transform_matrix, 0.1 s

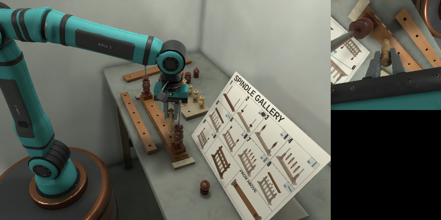R 567 -162 137, 0 0 -100, -94 33 0, 21. Camera 413 -864 718, 15 78 -61, 98 -19 0
matrix: -0.327 -0.945 -0.002 0.567 -0.945 0.327 0.004 -0.162 -0.003 0.003 -1.000 0.137; gripper: 0.021

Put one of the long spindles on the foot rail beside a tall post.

matrix: -0.327 -0.945 -0.002 0.567 -0.945 0.327 0.004 -0.162 -0.003 0.004 -1.000 0.134; gripper: 0.000
